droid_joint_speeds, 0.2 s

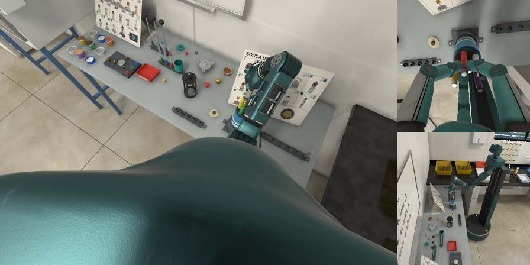R joints 17 33 95 32 -100 140, 557 -90 1085, -1 0 -100, -81 -59 1, 7, tips 0 -11 151, 11 6 151, -10 6 151. Torso joints 817. Base. Head 15 67. Camera 87 15 1688, 38 10 -92, 25 -97 0

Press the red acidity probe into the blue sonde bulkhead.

[0.00, 0.00, -0.01, 0.00, 0.01, 0.00, 0.88, 0.000, 0.000, 0.000, 0.000, 0.000, 0.000, 0.000, 0.000, 0.000, 0.000, 0.000, 0.000, 0.00, 0.00, 0.00]
